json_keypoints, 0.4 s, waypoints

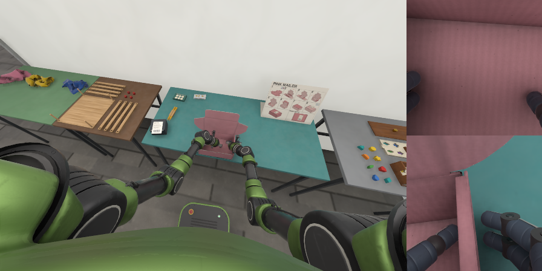R 637 -155 833, 71 -8 -70, -10 -100 1, 21, tips 0 -22 143, 12 15 146, -12 16 146. L 596 5 820, 31 1 -95, -7 -100 -3, 109, tips 0 63 145, 12 -62 147, -12 -63 146. Base. Camera 96 9 1748, 53 7 -85, 14 -99 0
{"right": {"points": [551.7, -145.7, 917.5, 638.6, -134.8, 833.1, 634.7, -175.3, 833.6], "thumb": [0.0, -22.2, 143.4], "index": [11.5, 15.4, 146.0], "middle": [-11.5, 15.9, 146.0]}, "left": {"points": [558.3, 4.3, 934.3, 591.2, -58.9, 818.3, 599.9, 69.2, 822.1], "thumb": [0.0, 63.1, 145.5], "index": [11.5, -61.7, 146.8], "middle": [-11.5, -63.4, 146.3]}, "base": [0.0, 0.0, 0.000]}

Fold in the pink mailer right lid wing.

{"right": {"points": [539.3, -144.2, 949.7, 626.2, -119.4, 863.9, 620.0, -186.6, 864.7], "thumb": [0.0, -32.9, 145.4], "index": [11.5, 30.9, 146.5], "middle": [-11.5, 31.2, 146.5]}, "left": {"points": [557.6, 5.8, 922.8, 590.3, -56.4, 806.9, 599.3, 69.1, 810.4], "thumb": [0.0, 63.2, 145.8], "index": [11.5, -61.9, 146.8], "middle": [-11.5, -58.0, 148.2]}, "base": [0.0, 0.1, 0.000]}
